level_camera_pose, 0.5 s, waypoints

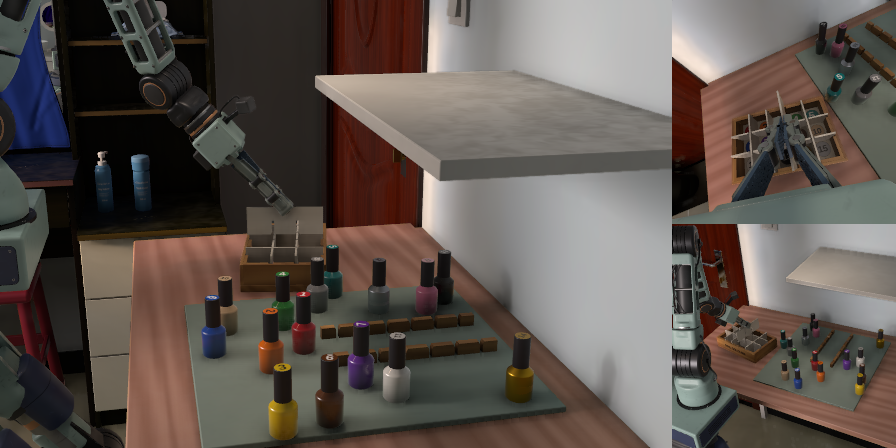R -95 404 1412, 67 74 2, 2 0 -100, 2. Base. Camera 536, 0 30 95, 100 0 0
R476601603567574502502500400002 B500500500

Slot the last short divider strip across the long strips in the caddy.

R477603603564577502503500400000
